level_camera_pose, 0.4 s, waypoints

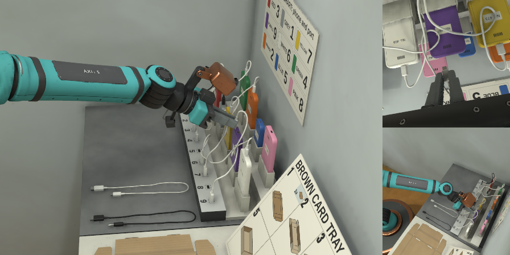R 129 766 1171, 87 49 12, -13 0 99, 11. Base. Camera 976, 2 56 83, 100 -3 0
R532692543587549512487500599011 B500500500

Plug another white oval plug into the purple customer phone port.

R534693546589545512486500599000
